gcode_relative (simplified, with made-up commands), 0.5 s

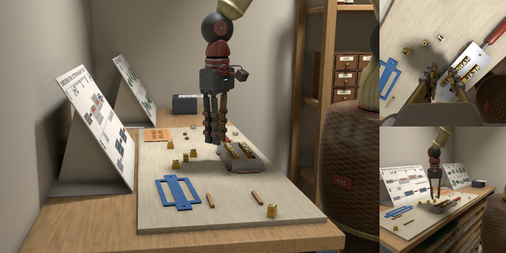R 495 -175 929, -1 0 -100, -95 -32 1, 26. Base. Camera 1088 713 1197, -48 -85 -22, -87 50 -1

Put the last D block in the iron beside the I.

G91 G1 X60.6 Y-43.7 Z-14.7 A-0.1 B-0.3 C37.3 S26.5
